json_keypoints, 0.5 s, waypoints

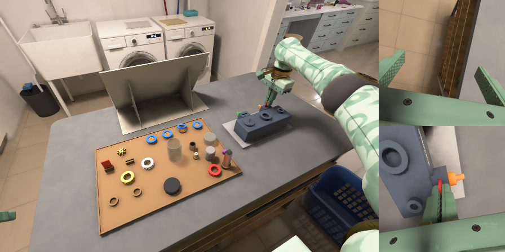R 552 -591 98, 0 1 -100, 100 0 0, 3. L 476 363 80, 42 0 -91, 0 -100 0, 110. Base. Head -25 44. Camera 162 -35 525, 65 -30 -70, -42 -91 0
{"right": {"points": [552.3, -592.4, 218.2, 540.3, -591.3, 98.2, 563.1, -591.3, 98.1]}, "left": {"points": [424.8, 363.0, 188.3, 475.7, 298.0, 79.6, 475.8, 428.0, 79.7]}, "base": [0.0, 0.0, 0.000], "head": [-0.437, 0.769]}

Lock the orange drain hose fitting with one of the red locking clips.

{"right": {"points": [551.9, -592.8, 206.9, 541.2, -591.8, 87.0, 561.6, -591.8, 86.9]}, "left": {"points": [424.6, 363.0, 188.4, 475.5, 298.0, 79.8, 475.6, 428.0, 79.8]}, "base": [0.0, 0.1, 0.000]}
